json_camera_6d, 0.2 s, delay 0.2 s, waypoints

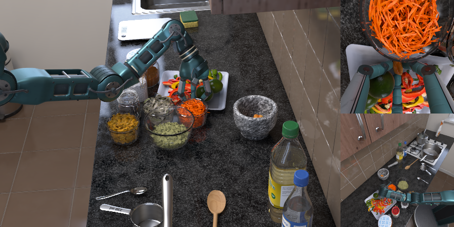R 78 -43 1819, 4 84 55, -87 -24 42, 24, tips 0 -19 154, 17 10 153, -20 11 154. Camera 1951, -6 -81 -58
{"arm": {"position": [0.078, -0.043, 1.819], "rotation": [-0.486, 0.495, -0.720, -0.873, -0.240, 0.424], "gripper": 0.024, "thumb": [0.000, -0.019, 0.154], "index": [0.017, 0.010, 0.153], "middle": [-0.020, 0.011, 0.154]}}

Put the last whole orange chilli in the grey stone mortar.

{"arm": {"position": [0.077, -0.042, 1.820], "rotation": [-0.483, 0.500, -0.719, -0.875, -0.238, 0.422], "gripper": 0.006, "thumb": [0.000, -0.010, 0.151], "index": [0.008, 0.005, 0.149], "middle": [-0.010, 0.005, 0.150]}}
